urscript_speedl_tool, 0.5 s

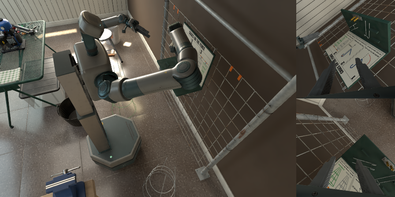R 249 737 830, 38 92 -5, -75 34 57, 55. L 3 777 1247, 81 20 -56, 15 84 51, 54. Base. Camera 1959, 1 80 61, 100 -1 0

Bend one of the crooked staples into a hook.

speedl(in_tool([0.000, -0.001, -0.001, 0.00, 0.00, 0.00]), a=5) # right
rq_move(145) # right
speedl(in_tool([0.055, 0.072, 0.184, -0.34, 0.28, 0.20]), a=5) # left
rq_move(148) # left
set_base([0.000, 0.000, 0.000])
